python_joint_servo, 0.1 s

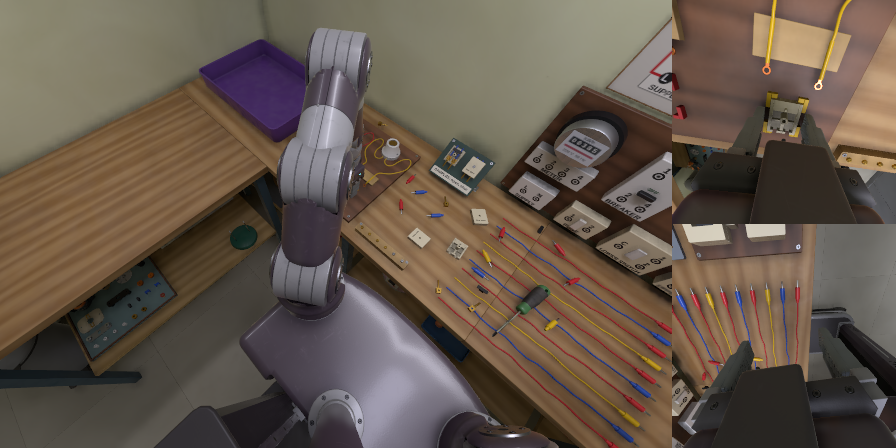R joints 40 16 16 104 0 44 42, 347 -428 172, 1 0 -100, -99 -13 -1, 94. L joints 33 37 17 105 -1 20 -32, 373 396 21, 1 1 -100, 1 -100 -1, 54. Torso joints 685. Base. Camera -12 47 728, 34 34 -88, 71 -70 0
right.servo_j([0.699, 0.276, 0.271, 1.814, 0.007, 0.769, 0.738])
right.gripper.move(0.094)
left.servo_j([0.582, 0.643, 0.302, 1.837, -0.019, 0.347, -0.557])
left.gripper.move(0.054)
torso.move(0.685)
base.move(0.000, 0.000, 0.000)

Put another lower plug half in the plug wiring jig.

left.servo_j([0.577, 0.613, 0.295, 1.853, -0.018, 0.369, -0.553])
